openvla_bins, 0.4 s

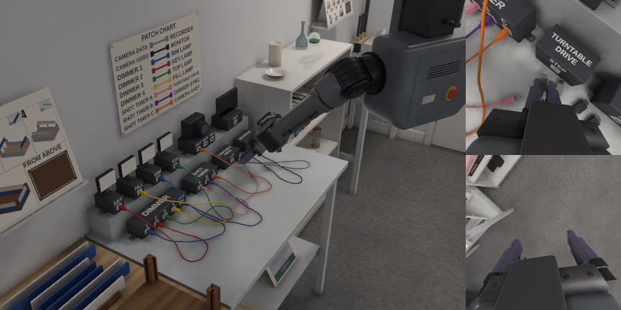R 809 -243 2268, 0 86 51, 88 -24 40, 94. L 47 19 2096, -64 65 40, 2 -51 86, 16. Base. Camera 1126, 0 -86 -51

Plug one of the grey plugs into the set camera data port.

128 128 128 128 128 128 255 126 72 94 127 132 130 0 128 128 128
